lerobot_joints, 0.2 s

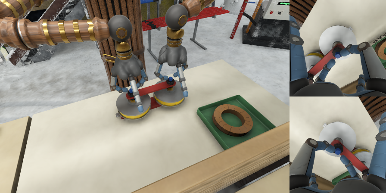R joints 42 83 -102 124 77 -84 -6, 531 -102 157, 0 0 -100, 1 100 0, 31, tips 0 -25 163, 146 0 158, 0 25 163, -146 0 158. L joints 38 97 -111 124 84 -69 -5, 531 108 157, 0 0 -100, 1 100 0, 30, tips 0 25 163, 144 0 160, 0 -25 163, -140 0 163. Torso joints 429. Base. Camera 1025 -192 627, -66 21 -73, 36 93 -6
{"right_j1.pos": 41.8, "right_j2.pos": 82.5, "right_j3.pos": -101.7, "right_j4.pos": 123.6, "right_j5.pos": 77.1, "right_j6.pos": -84.4, "right_j7.pos": -6.2, "right_grip.pos": 16, "right_thumb_x.pos": 0.0, "right_thumb_y.pos": -25.0, "right_thumb_z.pos": 163.3, "right_index_x.pos": 145.7, "right_index_y.pos": -0.1, "right_index_z.pos": 157.7, "right_middle_x.pos": 0.3, "right_middle_y.pos": 25.2, "right_middle_z.pos": 162.9, "right_ring_x.pos": -145.5, "right_ring_y.pos": 0.0, "right_ring_z.pos": 158.0, "left_j1.pos": 38.3, "left_j2.pos": 96.7, "left_j3.pos": -111.0, "left_j4.pos": 123.6, "left_j5.pos": 83.8, "left_j6.pos": -68.9, "left_j7.pos": -5.3, "left_grip.pos": 15, "left_thumb_x.pos": 0.0, "left_thumb_y.pos": 24.8, "left_thumb_z.pos": 163.0, "left_index_x.pos": 143.7, "left_index_y.pos": 0.1, "left_index_z.pos": 159.7, "left_middle_x.pos": 0.0, "left_middle_y.pos": -24.9, "left_middle_z.pos": 162.6, "left_ring_x.pos": -139.5, "left_ring_y.pos": -0.2, "left_ring_z.pos": 163.3, "t1.pos": 429.4, "forward.pos": 0.0, "left.pos": 0.0, "turn_left.pos": 0.0}

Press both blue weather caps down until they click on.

{"right_j1.pos": 41.8, "right_j2.pos": 81.9, "right_j3.pos": -102.5, "right_j4.pos": 123.4, "right_j5.pos": 76.1, "right_j6.pos": -84.0, "right_j7.pos": -6.3, "right_grip.pos": 14, "right_thumb_x.pos": 0.0, "right_thumb_y.pos": -23.0, "right_thumb_z.pos": 163.2, "right_index_x.pos": 146.0, "right_index_y.pos": -0.1, "right_index_z.pos": 157.4, "right_middle_x.pos": 0.3, "right_middle_y.pos": 23.2, "right_middle_z.pos": 162.9, "right_ring_x.pos": -145.9, "right_ring_y.pos": 0.0, "right_ring_z.pos": 157.7, "left_j1.pos": 38.1, "left_j2.pos": 95.9, "left_j3.pos": -111.7, "left_j4.pos": 123.4, "left_j5.pos": 82.7, "left_j6.pos": -68.7, "left_j7.pos": -5.0, "left_grip.pos": 15, "left_thumb_x.pos": 0.0, "left_thumb_y.pos": 22.8, "left_thumb_z.pos": 163.0, "left_index_x.pos": 145.7, "left_index_y.pos": 0.1, "left_index_z.pos": 157.7, "left_middle_x.pos": 0.0, "left_middle_y.pos": -23.9, "left_middle_z.pos": 162.6, "left_ring_x.pos": -145.5, "left_ring_y.pos": -0.2, "left_ring_z.pos": 157.3, "t1.pos": 429.5, "forward.pos": 0.2, "left.pos": 0.0, "turn_left.pos": 0.0}
